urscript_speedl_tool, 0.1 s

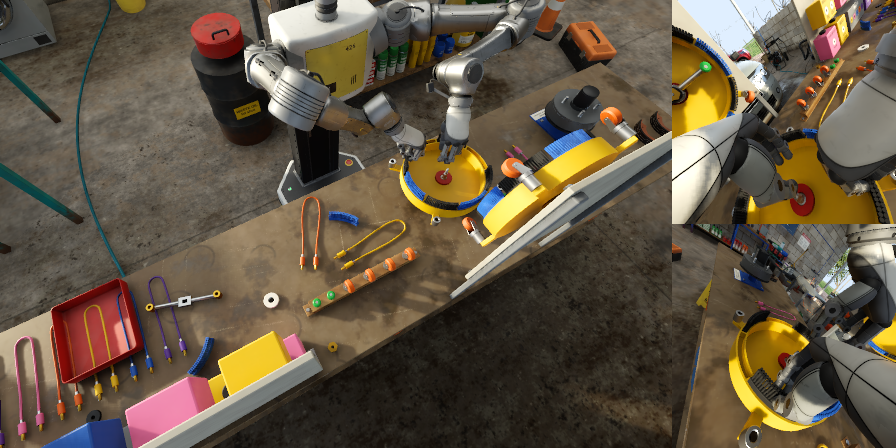R 247 897 700, 5 100 -3, 98 -5 -19, 5, tips 16 38 134, 25 60 135, 7 58 135, -11 47 61. L 336 828 660, 0 100 0, 1 0 100, 29, tips 15 -28 134, 26 -73 135, 7 -73 135, -11 -44 71. Base. Camera 1024, 0 90 44, 100 0 0

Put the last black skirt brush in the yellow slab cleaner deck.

speedl(in_tool([-0.005, -0.001, 0.026, 0.00, 0.00, -0.08]), a=5) # right
rq_move(255) # right
set_thumb([0.000, 0.000, 0.000]) # right
set_index([0.000, 0.000, 0.000]) # right
set_middle([0.000, 0.000, 0.000]) # right
set_ring([0.000, 0.000, 0.000]) # right
speedl(in_tool([0.000, 0.000, 0.000, 0.00, 0.00, 0.00]), a=5) # left
rq_move(184) # left
set_thumb([0.000, 0.000, 0.000]) # left
set_index([0.000, 0.000, 0.000]) # left
set_middle([0.000, 0.000, 0.000]) # left
set_ring([0.000, 0.000, 0.000]) # left
set_base([0.000, 0.000, 0.00])
